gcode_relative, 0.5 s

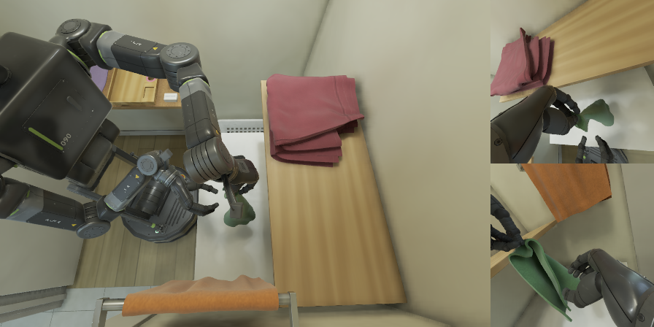R 484 -35 263, 85 31 -42, 36 -93 5, 30, tips 15 24 124, 21 69 125, 4 69 125, -13 70 122, -28 72 110. L 556 -16 382, -20 -18 -96, -70 -66 27, 0, tips 15 -45 123, 26 -57 126, 5 -46 121, -10 -43 56, -22 -42 51. Base. Camera 617 -182 987, -10 38 -92, 95 31 3

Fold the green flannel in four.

T1 G91 G1 X20.3 Y16.6 Z-10.7 A0.0 B0.5 C0.0 S30.3
